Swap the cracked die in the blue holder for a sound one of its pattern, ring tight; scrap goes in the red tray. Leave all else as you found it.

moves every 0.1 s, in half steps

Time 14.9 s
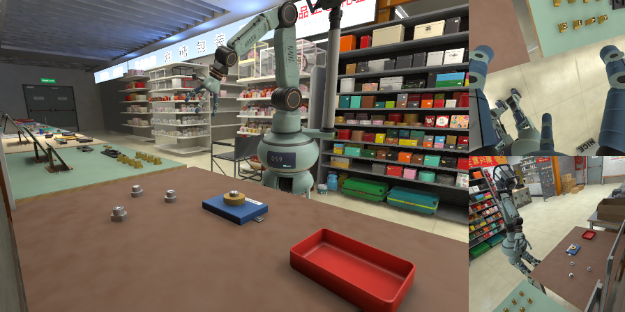C512 R464504530450586509497488599142t500418647i571541647m429541647e562403554

hold
B503502500
B511506500
B522512500
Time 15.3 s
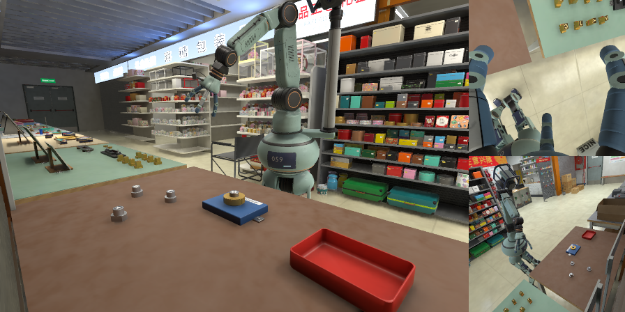C512 R465504528450586509497488599142t500418647i571541647m429541647e562403552

B533518500
B542523500
B549527500
B554530500
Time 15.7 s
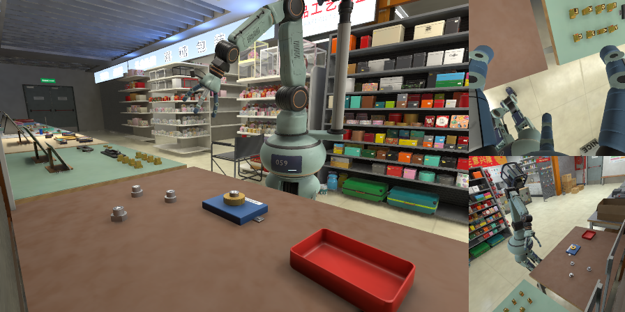C512 R467504505450586509497488599142t500418647i571541647m429541647e564403532

B556531500
B555530500
B552529500
B548526500
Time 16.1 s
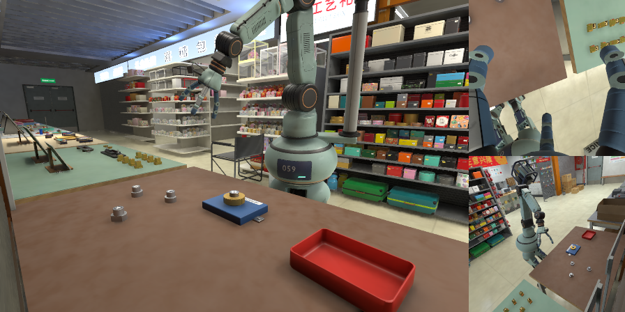C512 R469504478450586509497488599142t500418647i571541647m429541647e566403505

B542523500
B532518500
B522512500
B511506500
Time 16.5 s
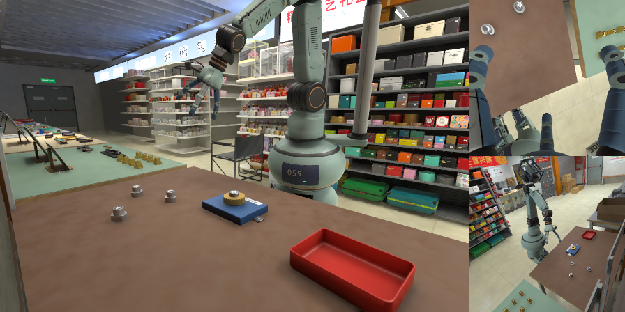C512 R470504463450586509497488599142t500418647i571541647m429541647e568403488

hold
hold
hold
hold
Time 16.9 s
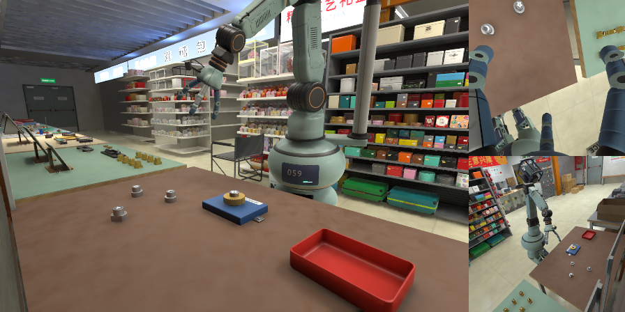C512 R470504464450586509497488599142t500418647i571541647m429541647e568403487

hold
hold
hold
R514512475499502496500t500507500i494497500m506497500
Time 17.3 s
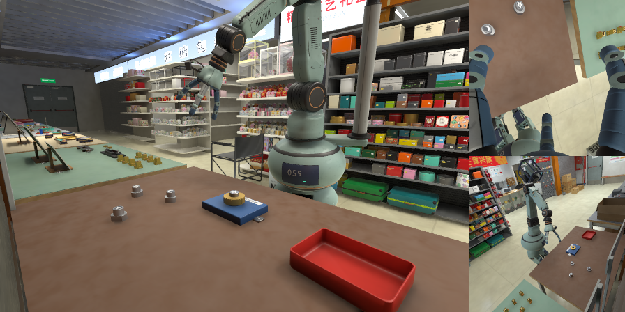C512 R471505463450586509497488599142t500418647i571541647m430541647e568403487

R529524446497502491500t500512500i490494500m510494500
R543534421496504487500t500511500i490494500m510494500
R553540406493506482500t500509499i491495499m509495499
R557544399492508477500t500506500i491495500m509495500
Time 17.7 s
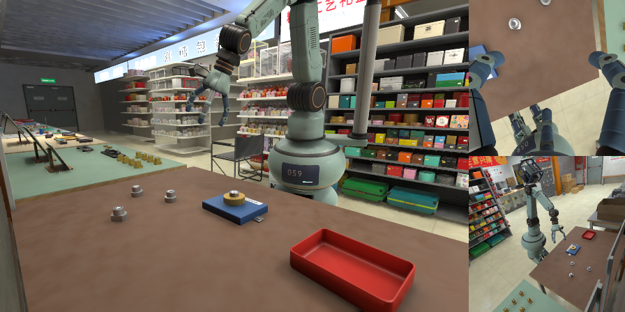C512 R481512445460591508500492600117t500433647i557533647m443533647e563404483

R556546397492508474500t500505500i490495500m510495500
R556552397492508472500t500505500i490494500m510494500
R553558403490508470500t500507500i490494500m510494500
R550568408490510470500t500508500i490494500m510494500
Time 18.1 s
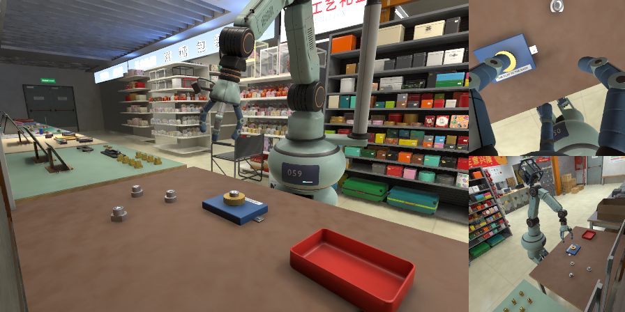C512 R493524424480598504505497600094t500440647i545526647m455526647e555409471

R547578414492510472500t500508500i491495500m509495500
R540590424492508474500t500508500i496498500m504498500
R533596437493506479500t500508500i497498500m503498500
R523586455496506484500t500509500
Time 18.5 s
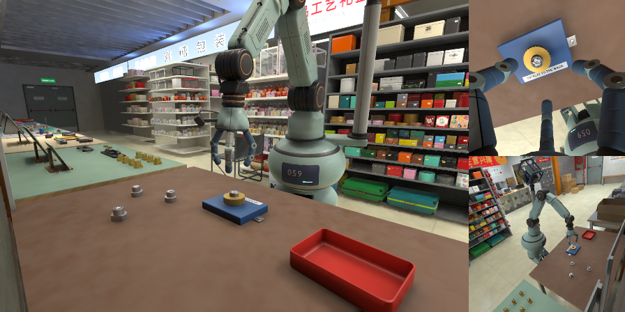C512 R502543409497600502511499599078t500451647i539523647m461523647e545419456

R513564473496504490500t500502500i493496499m507496499
R507536487t500511498i482489495m518489495
Rt500505499i495497499m505497499
Rt500501500i506503501m494503501
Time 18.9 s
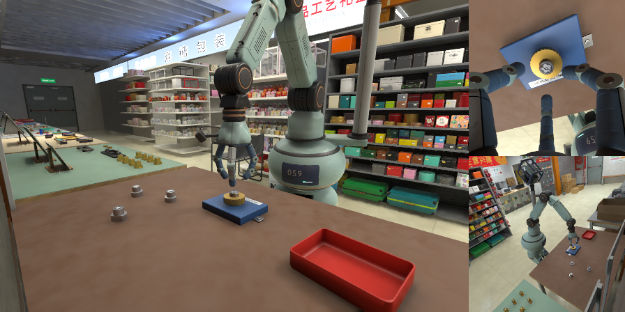C512 R503550406500600500512500599056t500459646i529517645m471516645e542424451

hold
Ri507504501m493504501
R500504500t500501500i499500500m501500500
R499516499t500505500i492496499m508496499
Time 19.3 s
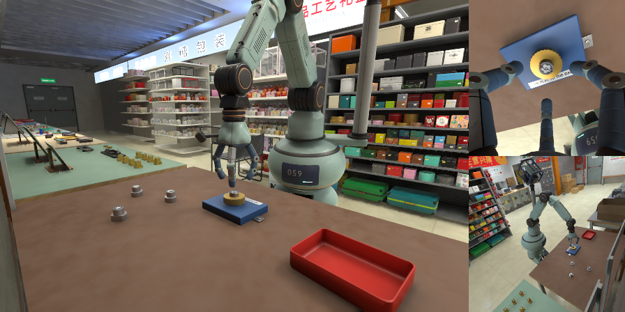C512 R503550406500600500512500599068t500457646i536521646m464521646e542424451

R499530499t500501500i499500500m501500500
R499540499t500508499i492495499m508495499
R499544499t500500501i503501500m497501500
R500542500t500499500
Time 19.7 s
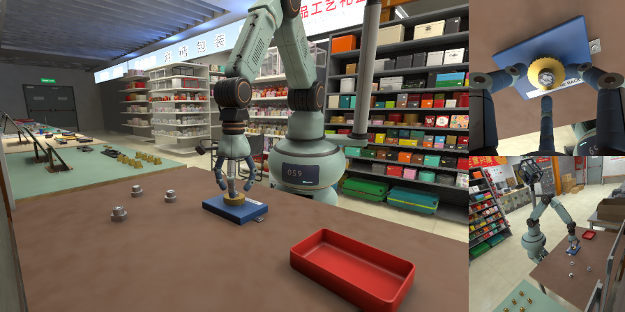C512 R503559406500600500512500599059t500461647i532518646m468518646e539429447

R500534500i504503501m496503501
R500522500
R500514500t500505500i496498500m504498500
Rt500510500
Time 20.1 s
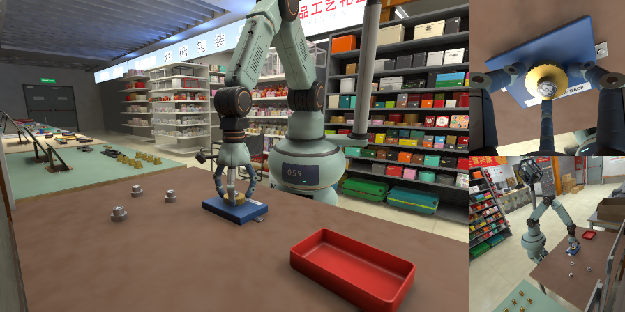C512 R503564406500600500512500599061t500462646i533519647m467519647e537432445

Rt500505500i496497500m504497500
Rt500499500i496498500m504498500
Rt500499500i496498500m504498500
Rt500509498i491495498m509495498
Rt500523493i475486489m525486489
Rt500534485i462478476m538478476
R500500500500498500500i462478476m538478476
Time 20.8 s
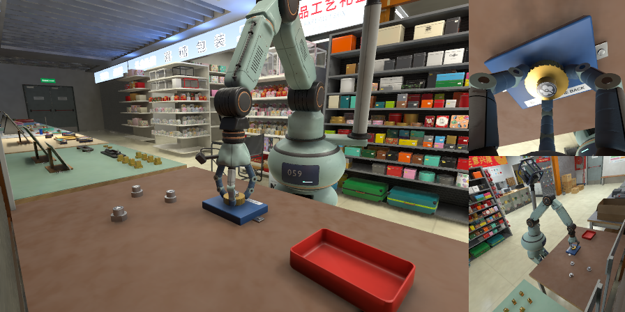C512 R503564406500600500512500599051t500467646i529517646m471518646e537432445

R500500500500490500500t500529487i466480480m534479480
R501498501500478500500t500527489i468482483m531480483
R501498501500458500500t500525490i470482484m530481484
R501498501500438500500t500524490i471483485m529482485
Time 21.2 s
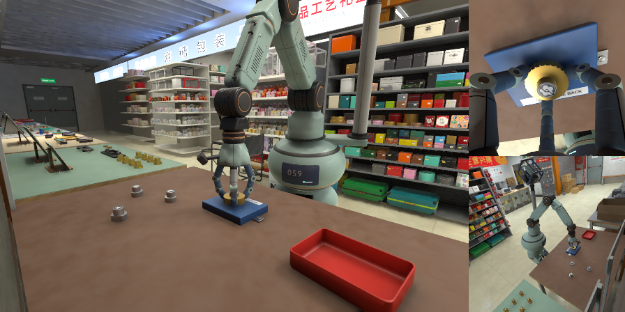C512 R503564406500600500495500600051t500467646i528517646m471517646e537432445

R501498501500416500500
R501498501500398500500
R501498501500390500500t500524491i472483486
R501498501500390500500
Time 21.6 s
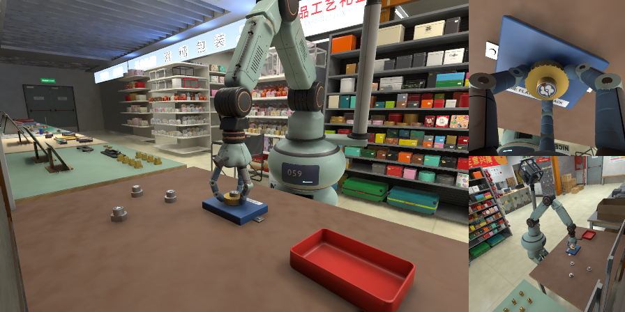C512 R503564406500600500431500572051t500467646i529517646m471517646e537432445

R501498501501390499500
R500500500501390499500t500523491i472484486m528483486
R501500501500388500500
R501498501499390499500
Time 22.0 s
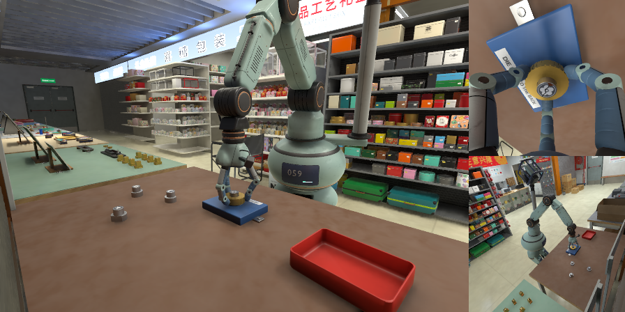C512 R503564406500600500400500498051t500467646i528517646m471518646e537432445

R501498501499390499500
R499500501500390500500
R500500500500388500500
R501498501500388500500
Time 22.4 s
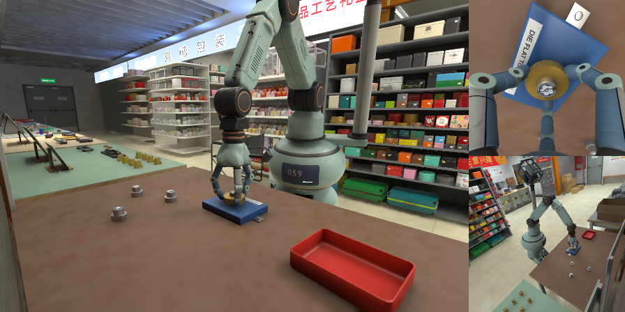C512 R503564406500600500433500426051t500467646i528517646m471518646e537432445

R499498501500390500500
R500500500500392500500
R500500500500388500500
R500500500500390500500
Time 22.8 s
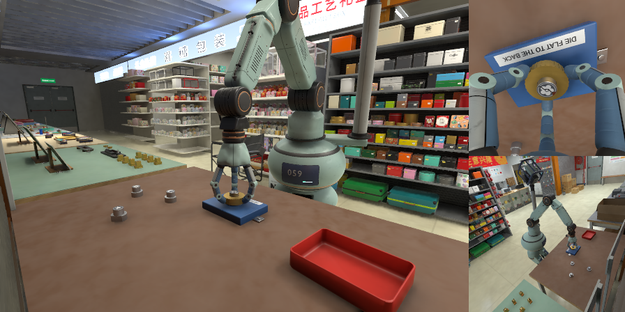C512 R503563406500600500509500400051t500467646i528517646m471518646e537432445

R500500500500390500500
R500498500500392500500
R500500500500390500500
R500500500500388500500
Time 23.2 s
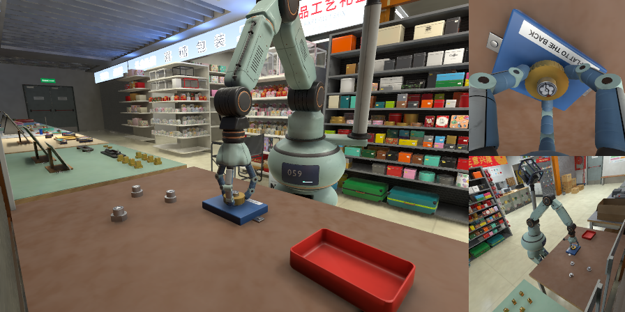C512 R503563406500600500579500439051t500467646i528517646m471517646e537432445

R500498500500390500500
R500500500500392500500
R500500500500390500500
R500500500500396500500t500517494i480488491m521488491
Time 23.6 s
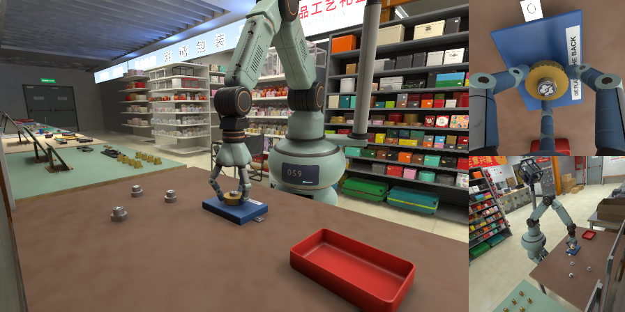C512 R503563406500600500599500516051t500467646i528517646m471517646e537432445

R500500500500412500500t500505499i494496499m506496499
R501500501500436500500t500499500i501501500m499501500
R501500501500466500500t500497500i503502500m498501500
Rt500495500i505503500m496503500
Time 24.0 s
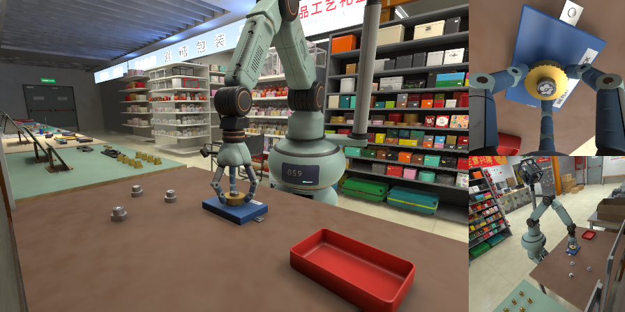C512 R503563406500600500580500560056t500464646i530519646m469518646e537431445

R500500500t500495500i505502500m496503500
R500500500500500500500m497502500
hold
R500500500500506500500m499500500
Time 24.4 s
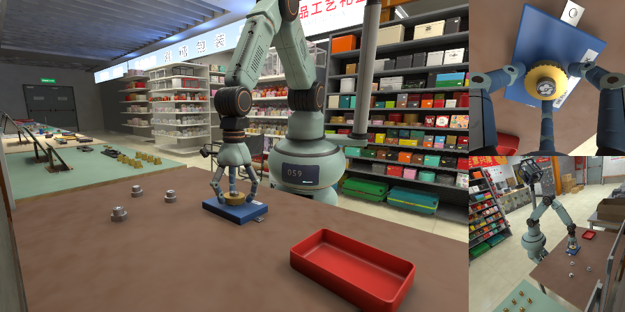C512 R503563406500600500579500561065t500459646i535520646m465521646e537431445

R500500500500534500500
R499498499500562500500
R499498499500586500500
R500500500500604500500
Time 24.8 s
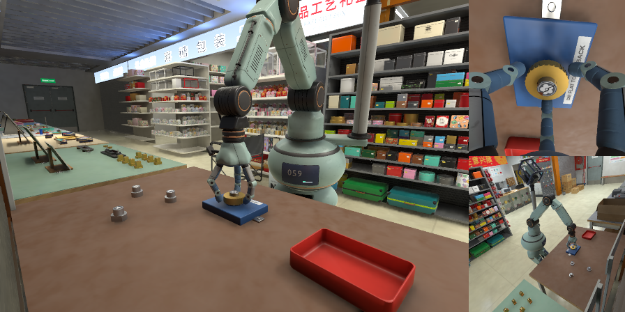C512 R503563406500600500597500524065t500459646i535520646m465520646e537431445

R500500500500612500500
R500500500500612500500
R500500500500610500500
R500500500501610499500
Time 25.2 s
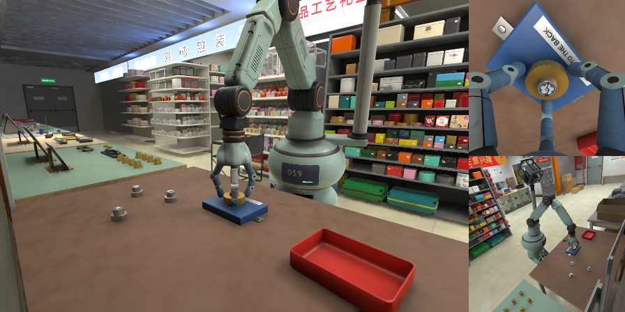C512 R503563406500600500583500444065t500459646i535520646m465520646e537431445

R500500500501610499500
R500500500500610500500
R500500500500610500500
R500500500500612500500
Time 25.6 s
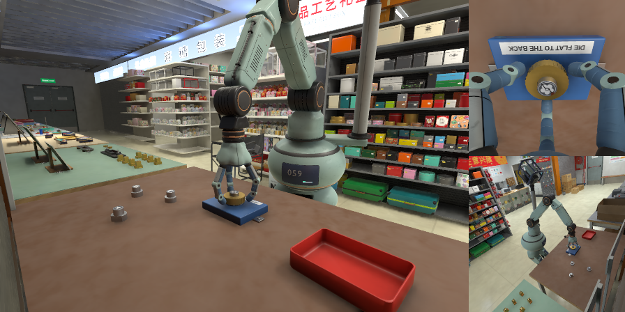C512 R503563406500600500515500401065t500459646i535520646m465520646e537431445

R500500500500612500500
R500500500500612500500
R500500500500610500500
R500500500500608500500
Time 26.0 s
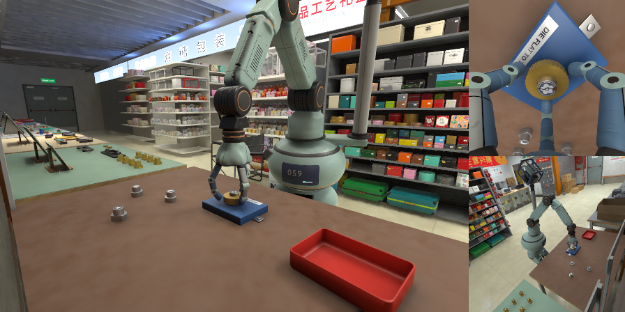C512 R503563406500600499437500422065t500459646i535520646m465520646e537431445

R500500500501610499500
R500500500501612499500
R500500500501610501500
R500500500501610501500
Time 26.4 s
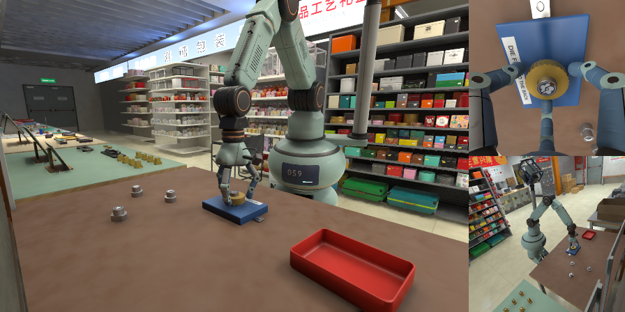C512 R503563406500600500400500493065t500459646i535520646m465520646e537432445

R500500500500612500500
R500500500500612500500
R500500500500610500500
R500500500500612500500
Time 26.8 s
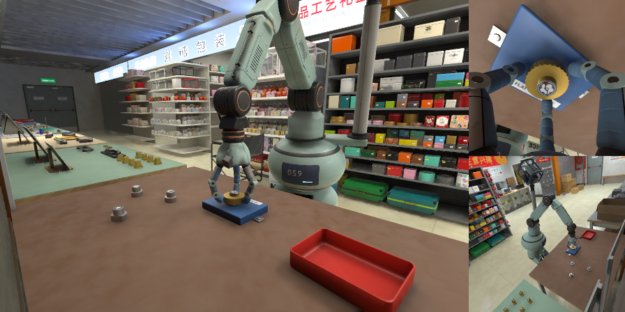C512 R503563406500600500421500561065t500459646i535520646m465520646e537432445

R500500500501610501500
R500500500501610501500
R500500500500610500500
R500500500500606500500t500507500i496497500m504498500
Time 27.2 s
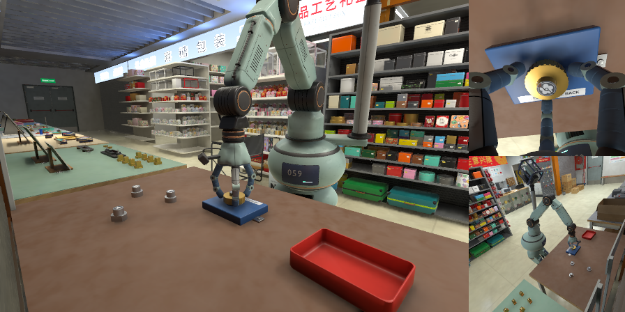C512 R503563406500600500502500600065t500459646i535520646m465520646e537432445

R500500500501586501500t500510500
R500500500501562501500t500505500m504497500
R500500500500534500500t500499500i496498500m504497500
Ri496498500m504498500
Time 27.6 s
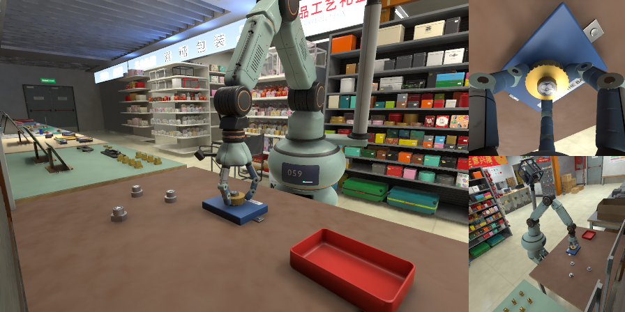C512 R503563405500600500548500588056t500464647i531518646m469518646e537432445

R500500500500502500500t500502500i499500500m501500500
R500500500t500517496i483490494m518490494
Rt500529489i468482483m532481483
R500500500500492500500t500533484i461478476m539477475
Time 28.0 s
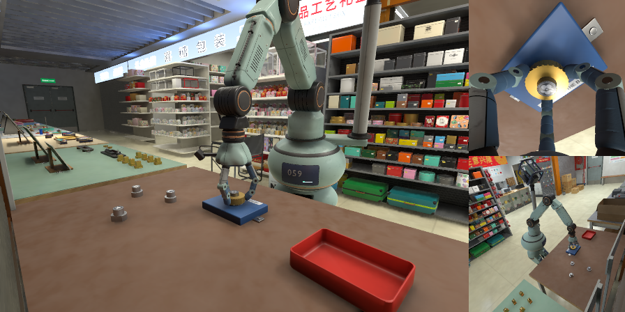C512 R503563406500600500549500587051t500466647i529517646m471517646e537432445

R500500500500466500500t500530486i465480479m535479479
R501500501500438500500t500527489i469481483m532482483
R501498501500414500500t500525490i471481485m531483484
R501498501500398500500t500524490i472482485m530484485
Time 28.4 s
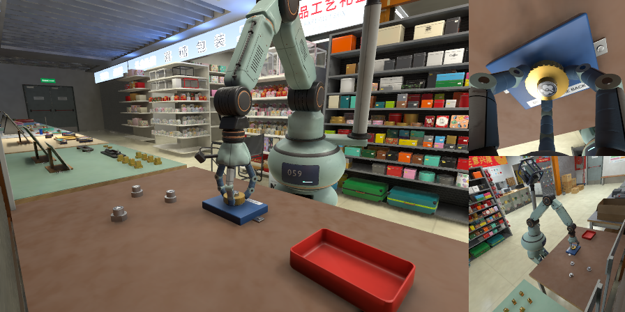C512 R503563405500600500509500600051t500467646i528518646m471517646e537432445

R501498501500390500500t500523491i473482486m529484486
R500498503499390499500m528484486
R499500501499388499500i473483487
R500500500500390500500t500523491i473483486m528485486
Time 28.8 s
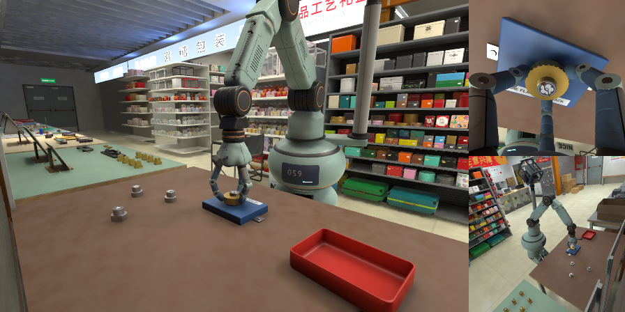C512 R503563406500600500433500574051t500467646i529517646m471517646e537432445

R500498500500390500500
R500498500500388500500
R500500500500388500500
R500500500500388500500
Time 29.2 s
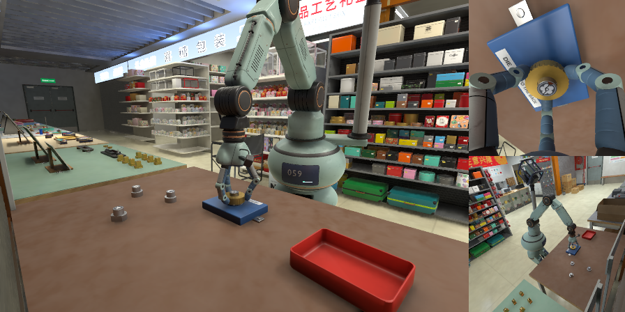C512 R503563406500600500400500501051t500467646i529517646m471517646e537431445

R500498500499390499500
R500500500499390499500
R500500500500388500500
R500498500500388500500
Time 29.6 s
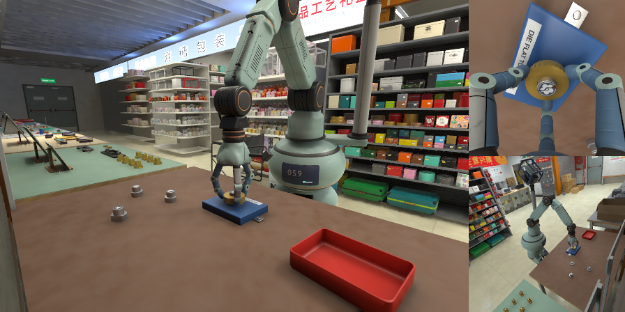C512 R503563406500600499432499427051t500467646i529517646m471517646e537431445

R500500500500390500500
R500500500500390500500
R500500500500390500500
R500500500500388500500m529486486
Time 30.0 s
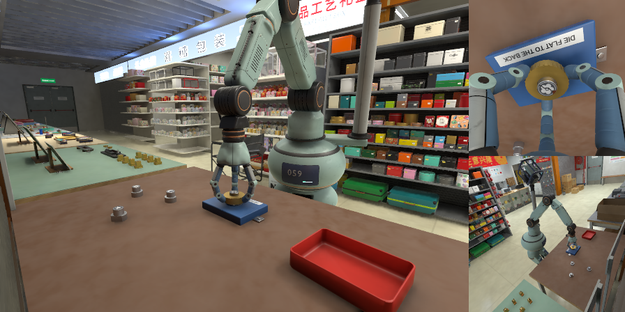C512 R503563406500600499506499400051t500467646i529517646m471517646e537431445

R500500500500388500500
R500500500500388500500
R500500500500390500500
R500500500500388500500
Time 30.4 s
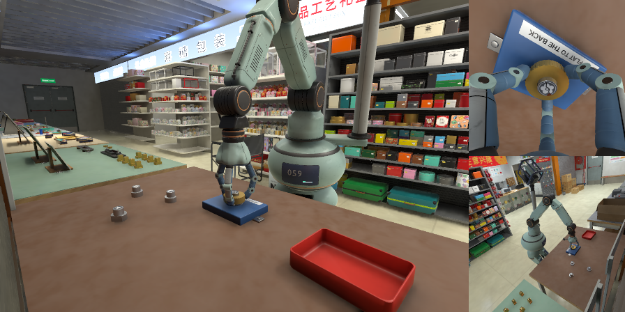C512 R503563406500600500578500437051t500467646i529517646m472517646e537431445

R500500500500390500500
R501500501500390500500
R501500501500390500500
R501500501500392500500t500517494i480487491m521489491
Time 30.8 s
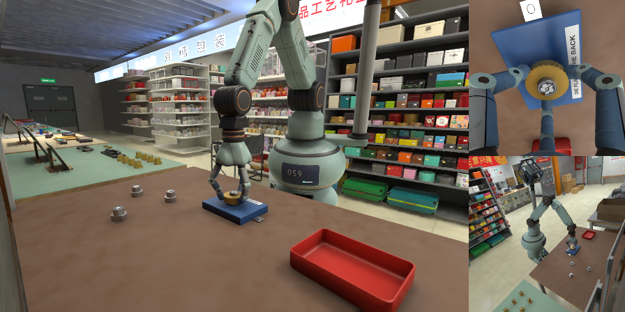C512 R503563405500600500599500515051t500467646i529517646m472517646e537431445

R501500501500412500500t500505499i494496499m507497499
R501500501500436500500t500499500i501501500m499501500
R500500500500466500500t500497500i503502500m498502500
Rt500496500i504503500m496503500
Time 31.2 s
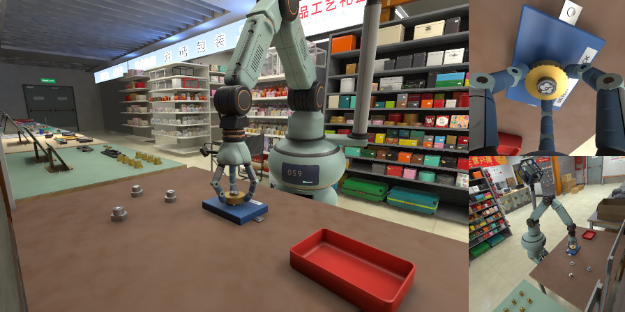C512 R503563406500600500580500559056t500464647i531519646m469518646e537431445

Rt500495500i505502500m496503500
Ri503501500
R500500500500508500500t500498500m498501500
R500500500500532500500
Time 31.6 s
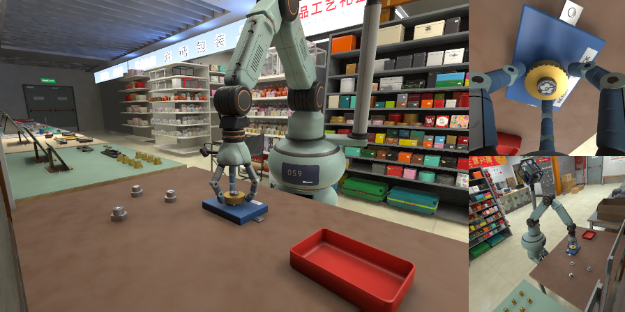C512 R503563406500600500581500558064t500459647i534520646m466520646e537431445

R500498500500562500500
R500498500500588500500
R500500500500604500500
R500500500500610500500
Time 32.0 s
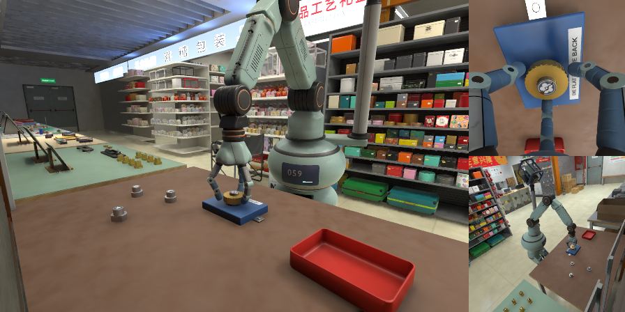C512 R503563406500600500600500502065t500459647i534520646m465521646e537431445

R500500500500610500500
R500500500500608500500
R500500500500610500500
R500500500501610499500
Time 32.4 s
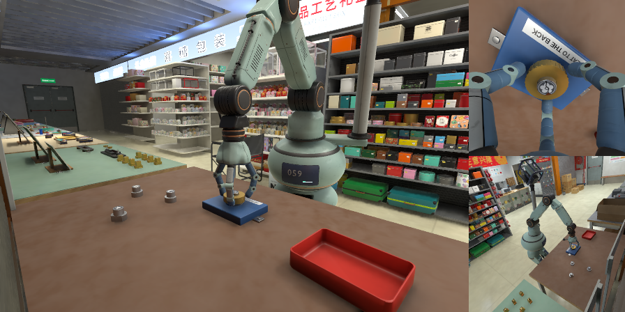C512 R503563406500600499569500428065t500459647i534520646m465521646e537431446

R500500500501610499500
R500500500501610501500
R500500500501610501500
R500500500500610500500
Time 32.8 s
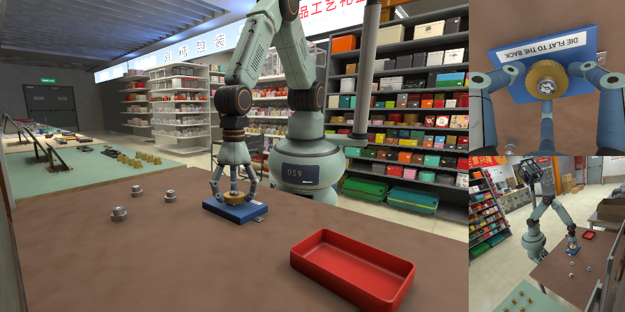C512 R503563406500600500494500400065t500459647i534520646m465521646e537431445

R500500500500612500500
R500500500500612500500
R500500500500610500500
R500500500500610500500
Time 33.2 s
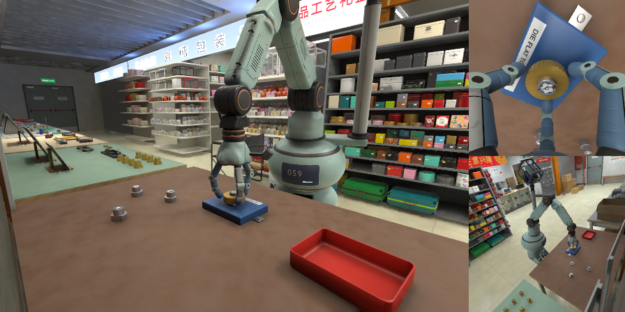C512 R503563406500600500422500437065t500459647i534520646m465521646e537431445

R500500500500610500500
R500500500500610500500
R500500500500612500500
R500500500500612500500
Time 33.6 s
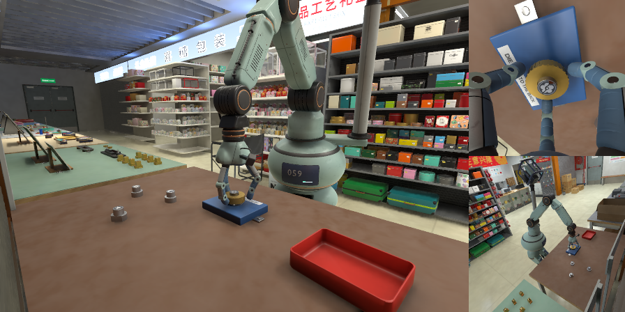C512 R503563406500600500401500515065t500459647i534520646m465521646e537431445

R500500500500610500500
R500500500501608501500
R500500500501610501500
R500500500500612500500
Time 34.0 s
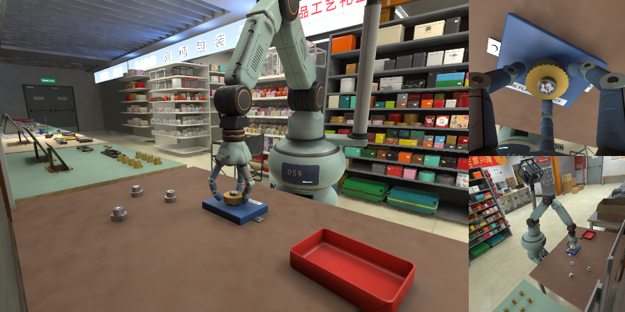C512 R503563406500600500443500582065t500459647i534520646m465521646e537431445

R500500500500610500500
R500500500500610500500
R500500500500604500500t500505500i496498500m504497500
R500500500500586500500
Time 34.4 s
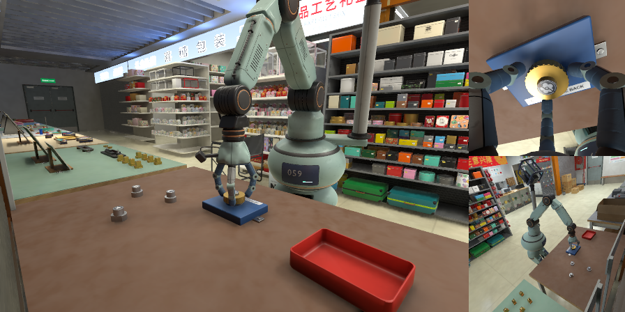C512 R503563406500600500521500598063t500460647i534520646m466520646e537431446

R500500500501564501500t500505500i496498500
R500500500501534501500t500505500i497498500m504498500
R500500500500510500500t500505500i496498500m504498500
Rt500501500i499499500m501499500
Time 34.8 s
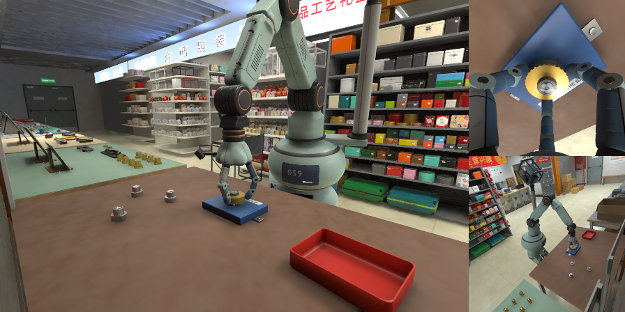C512 R503562405500600500548500588055t500465647i531518647m470518647e537431445

Rt500514495i482489493m517489493
Rt500526489i468481484m531481484
Rt500530486i465480479m535479479
R500500500500482500500t500528488i467481482m533481482
R500500500500452500500t500527489i468481483m532481483
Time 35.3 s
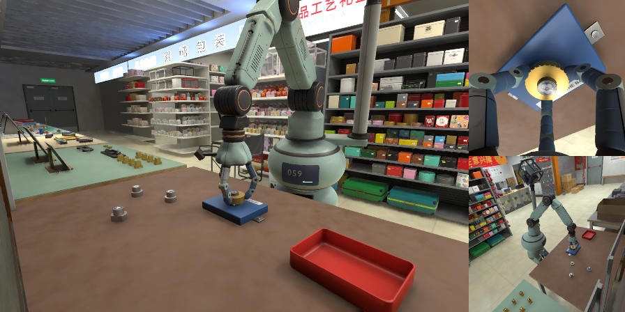C512 R503563405500600500539500592050t500467646i528518646m471516646e537431445

R501498501500424500500t500526489i469480483m531482483
R501498501500404500500t500525490i470481484m531483484
R500500500500394500500
R500500500500390500500
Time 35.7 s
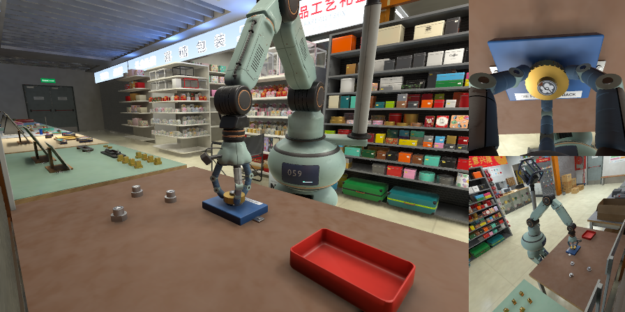C512 R503563405500600500468500595051t500467646i529518646m471517646e537431445

R500498500500388500500
R499500501499390499500t500524490i471481485m530483485
R499500501499390499500
R500500500500390500500
